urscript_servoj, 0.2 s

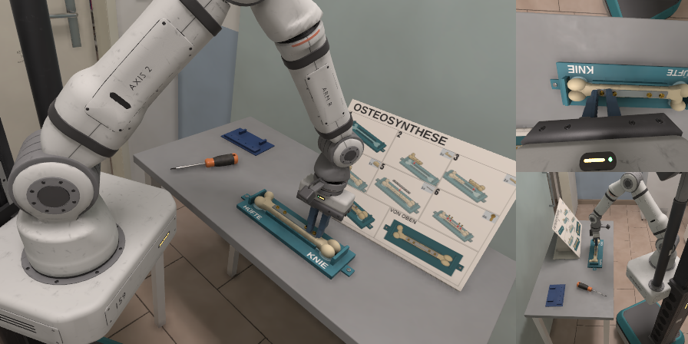R joints -33 34 113 0 33 144, 469 269 51, 0 0 -100, -93 37 0, 14. Torso joints 544. Base. Camera 433 -363 596, -15 82 -56, 96 26 12
servoj([-0.5803, 0.5967, 1.9680, 0.0049, 0.5770, 2.5218])
rq_move(222)
set_torso([0.544])
set_base([0.000, 0.000, 0.0000])

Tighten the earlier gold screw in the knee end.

servoj([-0.5800, 0.5596, 1.9722, 0.0045, 0.6089, 2.5215])
rq_move(203)
set_base([0.000, 0.000, -0.0007])
